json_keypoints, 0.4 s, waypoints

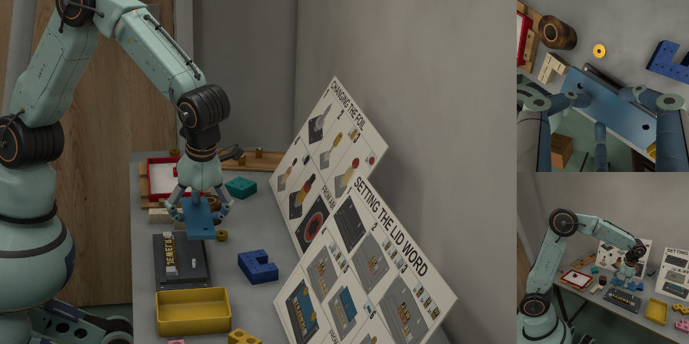R 310 -284 103, -4 24 -97, 0 -97 -24, 49, tips 0 -27 135, 33 14 139, -32 14 139. Base. Camera 183 -1805 901, 15 89 -42, 99 -16 1
{"arm": {"points": [314.5, -312.4, 219.3, 309.7, -250.5, 110.9, 309.5, -317.8, 94.7], "thumb": [0.0, -27.1, 135.1], "index": [32.8, 14.0, 139.1], "middle": [-32.2, 13.8, 138.7]}, "base": [0.0, 0.0, 0.000]}

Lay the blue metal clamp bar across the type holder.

{"arm": {"points": [296.3, -323.7, 195.6, 291.2, -269.9, 85.1, 290.5, -322.6, 72.7], "thumb": [0.0, -26.2, 135.0], "index": [19.5, 11.1, 134.7], "middle": [-19.3, 10.9, 134.4]}, "base": [0.1, 0.0, 0.000]}
